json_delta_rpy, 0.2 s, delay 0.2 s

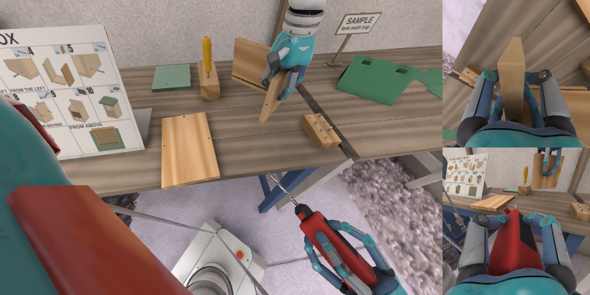R 263 -95 915, 40 92 0, 65 -28 -71, 34, tips 0 -24 122, 22 0 122, 0 23 122, -26 0 122. L 487 113 998, 0 -2 -100, -67 75 -1, 16, tips 0 14 121, 16 0 122, 0 -16 123, -16 0 122. Base. Head 35 55. Camera 135 42 1224, 47 33 -82, 57 -82 0

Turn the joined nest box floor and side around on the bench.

{"right": {"grip": 0.15}, "left": {"position": {"x": 8.4, "y": -3.9, "z": -3.5}, "rotation": {"roll": -0.1, "pitch": -0.1, "yaw": 8.3}, "grip": 0.01}}
